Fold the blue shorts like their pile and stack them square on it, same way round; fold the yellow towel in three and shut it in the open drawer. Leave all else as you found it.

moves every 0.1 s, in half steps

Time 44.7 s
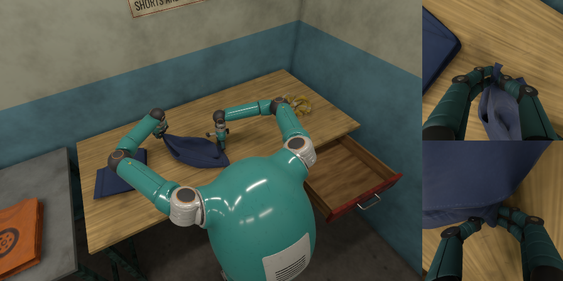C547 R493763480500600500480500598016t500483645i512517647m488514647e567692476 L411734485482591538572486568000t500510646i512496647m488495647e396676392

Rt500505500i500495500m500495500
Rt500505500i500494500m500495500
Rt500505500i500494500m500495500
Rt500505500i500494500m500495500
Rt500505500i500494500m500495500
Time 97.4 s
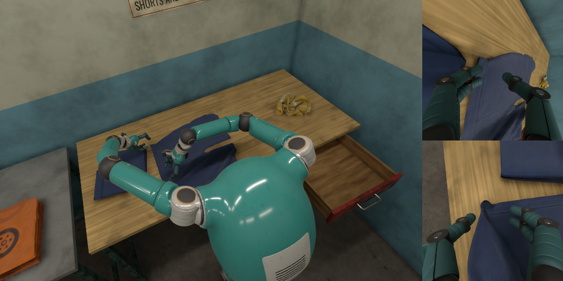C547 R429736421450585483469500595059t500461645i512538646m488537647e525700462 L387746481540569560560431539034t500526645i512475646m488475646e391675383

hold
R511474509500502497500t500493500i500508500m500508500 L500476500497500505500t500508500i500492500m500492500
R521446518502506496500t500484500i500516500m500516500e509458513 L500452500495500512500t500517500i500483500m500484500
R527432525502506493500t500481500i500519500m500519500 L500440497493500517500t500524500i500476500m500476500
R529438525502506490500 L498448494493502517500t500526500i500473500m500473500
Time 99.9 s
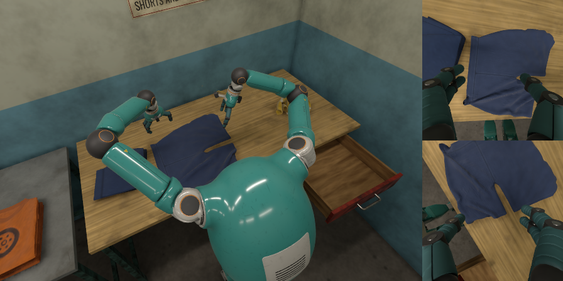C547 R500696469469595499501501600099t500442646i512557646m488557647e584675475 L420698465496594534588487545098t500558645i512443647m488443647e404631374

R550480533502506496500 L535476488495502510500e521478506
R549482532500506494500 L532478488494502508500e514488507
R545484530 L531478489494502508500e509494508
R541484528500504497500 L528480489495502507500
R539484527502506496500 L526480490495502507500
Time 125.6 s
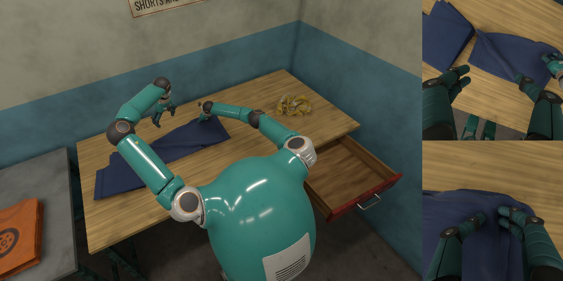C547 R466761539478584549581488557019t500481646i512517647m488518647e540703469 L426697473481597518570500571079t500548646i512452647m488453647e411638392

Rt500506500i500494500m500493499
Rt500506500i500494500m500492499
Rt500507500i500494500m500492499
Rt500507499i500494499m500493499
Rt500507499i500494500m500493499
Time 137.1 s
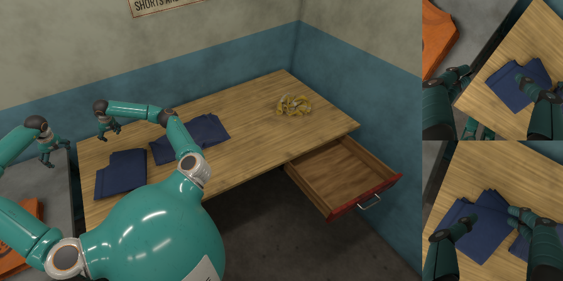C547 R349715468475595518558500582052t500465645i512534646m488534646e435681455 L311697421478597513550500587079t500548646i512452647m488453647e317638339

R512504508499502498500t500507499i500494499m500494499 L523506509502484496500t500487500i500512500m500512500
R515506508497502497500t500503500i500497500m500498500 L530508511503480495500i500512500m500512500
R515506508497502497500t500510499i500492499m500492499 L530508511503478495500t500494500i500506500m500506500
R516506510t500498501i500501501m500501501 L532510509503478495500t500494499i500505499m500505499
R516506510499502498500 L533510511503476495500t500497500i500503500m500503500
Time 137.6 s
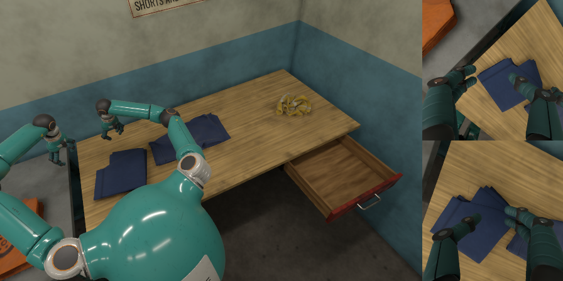C547 R352716470477596517559500581040t500472645i512529646m488529646e438682456 L318699423479597512535496593056t500537646i512464647m488464647e319638342

R516506510497502497500 L535512512505476493500t500494499i500505499m500505499
R518508511497502497500 L536512514503474492500t500485497i500512498m500512498
R519508513497502497500 L537512513503472492500t500497500i500502500m500502500
R520508511497502497500 L540512513505472493500t500503501i500499501m500499501
R522508513497504497500 L543512513505472493500
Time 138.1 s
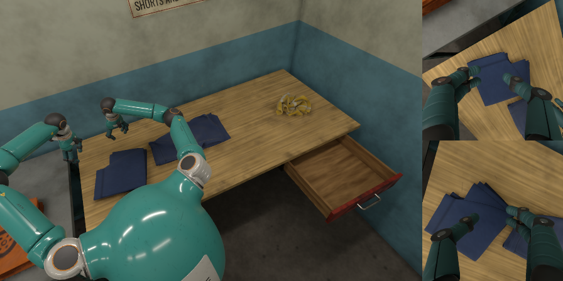C547 R357718473479597515560500580047t500468646i512531647m488532647e441683457 L328702426483598510511491599037t500526644i512472646m488472646e322638347

R522508513497504497500 L544514514503470492500
R522510513496502495500 L544514514505468490500
R522510513496502495500 L546514516506468492500e519496518
R523510514499502496500 L546514516505468493500e524494522
R523508514499502496500 L549514516505468490500
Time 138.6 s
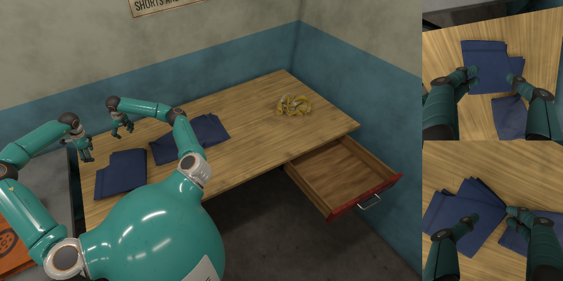C547 R363721477483598513562500578047t500467646i512531647m488532647e445684458 L342706430487599511478487597047t500532646i512469647m488469647e328638353

R525512513496504495500 L547518515505466490500
R523506514497504497500 L549512516505466490500
R525510513497502497500 L549514516505466490500
R526510515497502497500 L550516518505464490500
R526510515496504495500 L550514518505464490500
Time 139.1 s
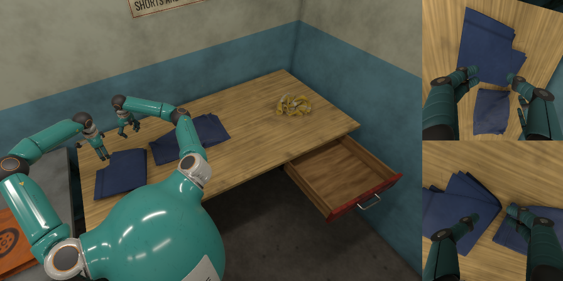C547 R370724480487599511564500577047t500467646i512531647m488532647e449685460 L355710435492599512447486584047t500532646i512469647m488469647e333638359

R526510515496504495500 L551516516505466490500
R524510516497504497500 L550516515506466492500
R524510516497502497500 L550516515506464492500
R525510513496502495500 L550514515505464490500
R523510512496504495500 L549514516505466490500
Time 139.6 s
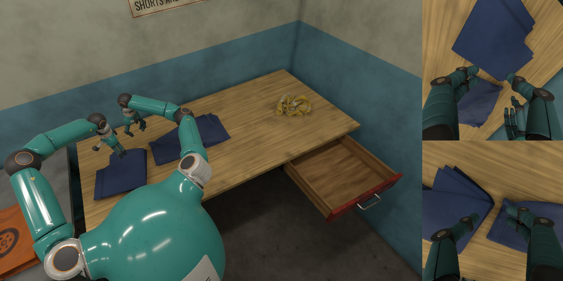C547 R377726484491599508567500575047t500467646i512531647m488532647e453686460 L369715439496599514421488561047t500532646i512469647m488469647e340639365

R520514511e513498502 L547514517505466490500
R519520510496502495500e510500502 L547516517505466490500
R515522508496502495500 L545526519502466493500e541506526
R512526505496502495500 L541538523499468496500
R512522505496500495500 L538538525497468497500
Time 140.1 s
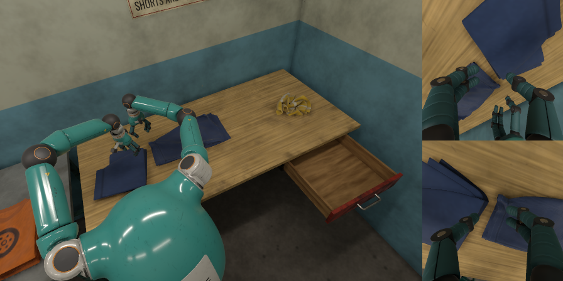C547 R382732487495600505568500573047t500467646i512531647m488532647e455687461 L381721444498599516406493533047t500532646i512468647m488469647e350641371

R512522505496500495500 L536542527497468497500
R511524504497502497500 L535542525497470497500
R511524504497502497500 L534540524497472497500
R510522505495500497500 L532538522497472497500
R508520503495500497500 L531536521497472497500
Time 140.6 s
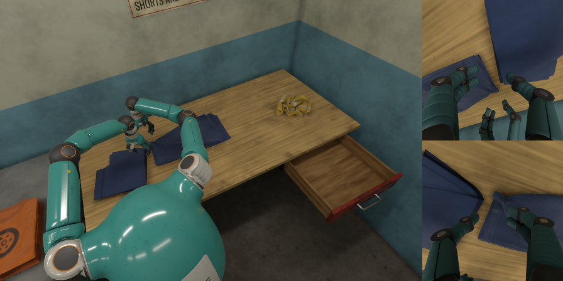C547 R385737488498600502569500572047t500467646i512531647m488532647e455690461 L390731450496599512400495507047t500532646i512468647m488469647e362650380

R508518503497502497500 L528536520497474497500
R510518505497502497500 L528534520497476497500
R510518505 L527532519497478497500
R508516503497500497500 L524528519497478497500
R508514503497500497500 L523528517497480497500
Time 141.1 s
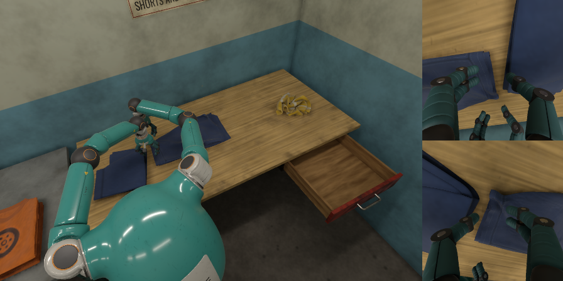C547 R388743489501600498570501572047t500467646i512531647m488532647e455692460 L398741456497600508402498482047t500532646i512468647m488469647e373662385

R507514502 L522526516499482498500
R504508502499502498500 L514516509500488500500
hold
R499498498500500500500 L500500500500500500500
hold
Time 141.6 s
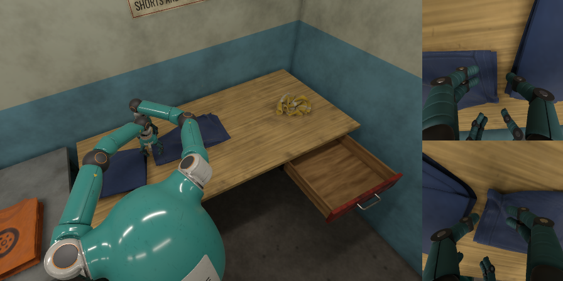C547 R388744489502600497570501571047t500467646i512531647m488532647e455693460 L401744458497600507404499473047t500532646i512468647m488469647e378668386

L500500500
R501502502 L500500500
R502510499502504499500 L501508502
R502518499502508499500 L504518502500498497500
R503526497502512496500 L506526500500498494500
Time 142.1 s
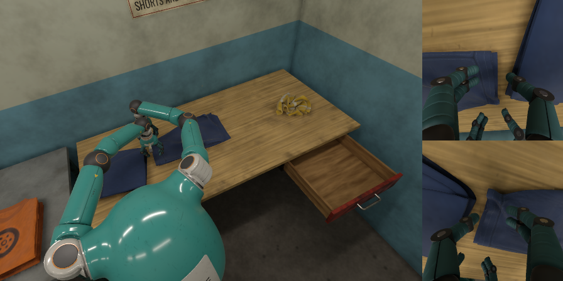C547 R389746489502600497572500569047t500467646i512531647m488532647e455694460 L402746458498600506404500473047t500532646i512468647m488469647e378670386

R506530498502514496500 L507528502500498494500
R506532498502514496500 L508532501500498494500
R506534498503512497500 L510534499500498494500
R503534497503510497500 L507534499500498497500
R502534499 L503534500
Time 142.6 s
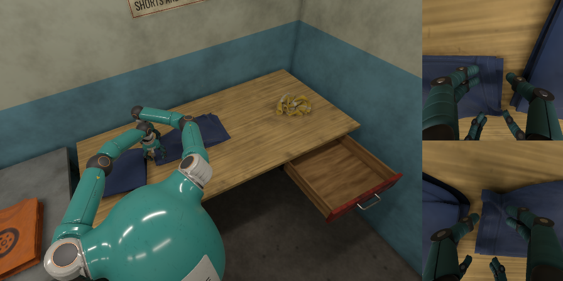C547 R390754488505600499579497561047t500467646i512531647m488532647e455698459 L404754458502600507404504471047t500532646i512468647m488469647e378676387

R500532500502502499500 L501532502
R500532500e497506497 L500532500
R500528500 L500528500
R500522500 L500522500
L502514499
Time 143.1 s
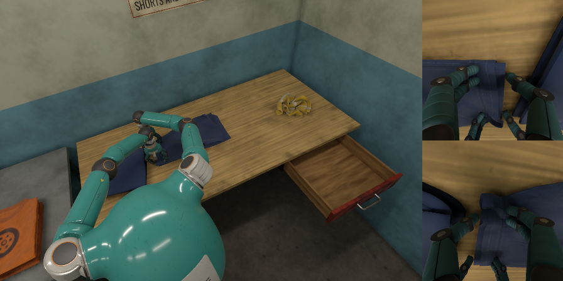C547 R390762488506600500580495559047t500468645i512532647m488532647e455700459 L404763458502600507405504471047t500532646i512469647m488469647e380682386

R502510499 L500506500
hold
hold
Rt500501501i500498500m500498500 Lt500498500i500501501m500502500
Rt500504500i500495500m500494500 Lt500495500i500504501m500505500
Rt500505500
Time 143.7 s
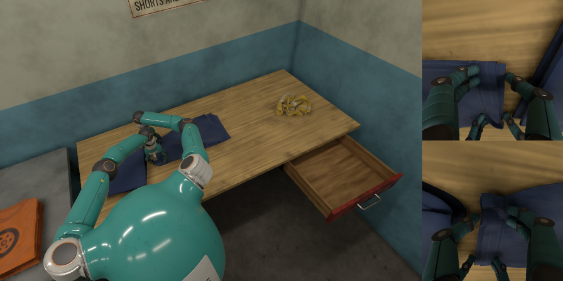C547 R390762488506600500580496559046t500469646i512532647m488532647e455700459 L404763458503600507405505471044t500531646i512470646m488470647e380682386

Rt500505500i500495500 Lt500495500i500504500m500505500
Rt500505500i500495500m500494500 Lt500495500i500505500m500505500
Rt500505500i500495500 Lt500495500m500505500
Rt500505500i500495500m500494500 Lt500495500m500505500
Rt500505500i500495500m500494500 Lt500495500i500504500m500506500
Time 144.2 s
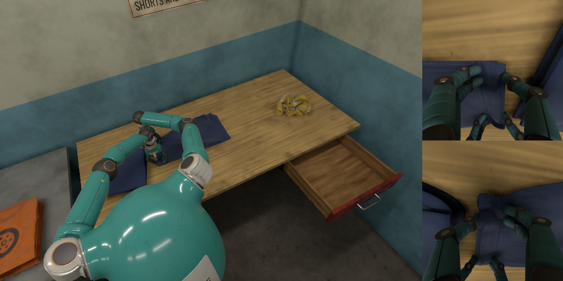C547 R390762488506600500580495559036t500474646i512527647m488527647e455700459 L405763458503600507405505471031t500523646i512473646m488476647e380683386

Rt500505500i500495500m500494500 Lt500495500i500504500m500506500
Rt500505500i500495500m500494500 Lt500495500i500504501m500506500
Rt500506500i500495500m500493499 Lt500495500i500504501m500506500
Rt500506500i500495500 Lt500494500i500505500m500507499
Rt500506500i500495500m500493500 Lt500494500i500506500m500507499
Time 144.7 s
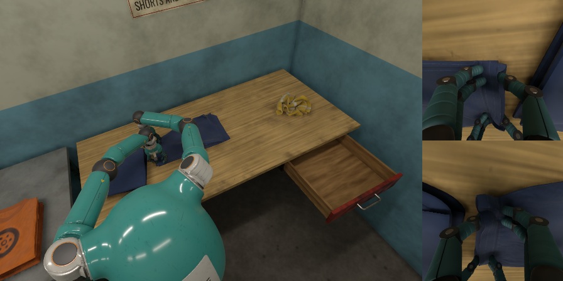C547 R390762488506600500580495559025t500480646i512523647m488523647e455700459 L405763458503600507405505471020t500516646i512476647m488482647e380682386

Rt500506500i500495500m500494500 Lt500494500i500506500m500507499
Rt500506500i500495500m500494500 Lt500494500m500507500
Rt500506499i500495500m500499499 Lt500494500i500506500
Rt500507499i500494500 Lt500493499m500507499
Rt500507499 Lt500493499i500507500m500508499
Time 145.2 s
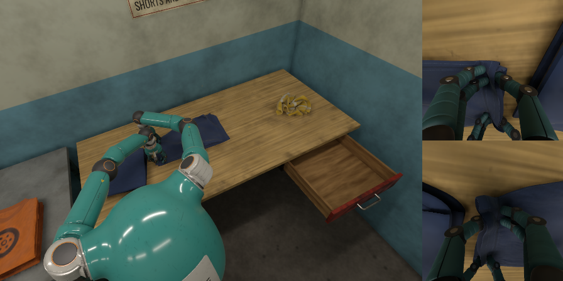C547 R390762488506600500580495559016t500488646i512521647m488521647e455700459 L405763458503600507405505471009t500509646i512480647m488487648e380682386

Ri500499500 Lt500493499i500507499m500509498
Rt500505500 Lt500498499i500504499m500508499
Rt500505500 Lt500491496i500507498m500508497
Rt500505500m500500501 Lt500482490i500514495m500515493
Rt500506500i500499500 Lt500474485i500520492m500521489
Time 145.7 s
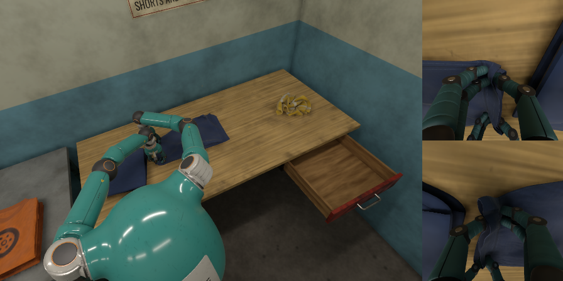C547 R390762488506600500580495559011t500494646i512521647m488522647e455700459 L404763458503600507405505470001t500505645i512485646m488491647e380682386

Rt500503499i500498500m500499500
Rt500510494i500490497m500491497
Rt500518489i500483494m500484494
Rt500522487i500480493m500481493
Rt500519488
Rt500518489
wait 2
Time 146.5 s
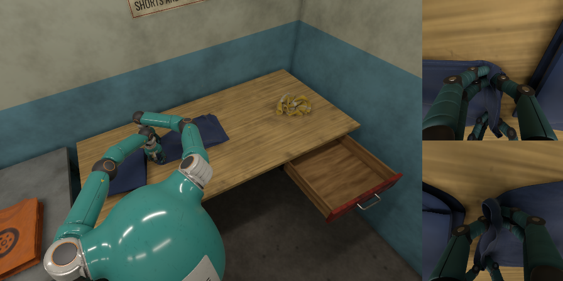C547 R390762488506600500580495559001t500500643i512517645m488518645e455700459 L404762458503600507405505470000t500504644i512487646m488491647e380682386

R501496502 L500494500
R504482502 L501482502
R505470503 L504470502
R503462503 L506462500
R504458502 L504458502
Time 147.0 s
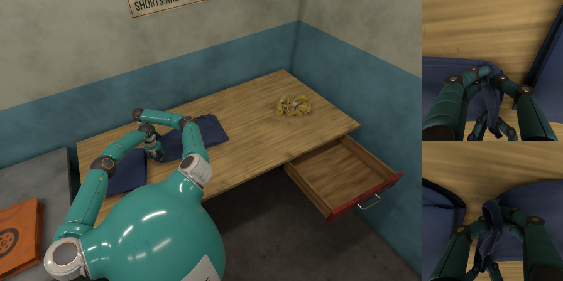C547 R391758489506600500580495559000t500500643i512516645m488517645e456698460 L405758459502600507405504471000t500503644i512489645m488491647e380678387

R504460502 L504460502
R504466502 L504466502
R503472503 L503474500
R501484502 L502484499
hold
